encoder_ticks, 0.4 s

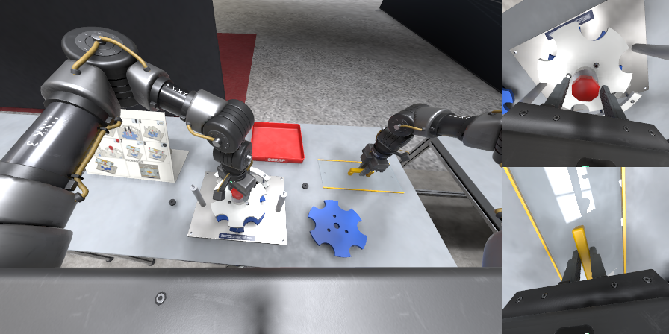R joints 90 49 -123 74 -59 9 32, 541 -494 24, 0 0 -100, -100 8 0, 18. L joints 100 3 -108 120 -71 0 166, 383 42 130, 0 0 -100, 63 77 0, 57. Torso joints 785. Base. Head 0 54. Camera 123 0 639, 58 0 -81, 0 -100 0
3077,2610,651,2891,1381,2149,2409,18,3184,2087,825,3410,1244,2051,3933,57,785,0,0,2048,2047,2666

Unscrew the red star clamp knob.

3077,2608,651,2889,1381,2150,2409,0,3199,2082,806,3411,1268,2055,3578,57,785,0,0,2048,2047,2666
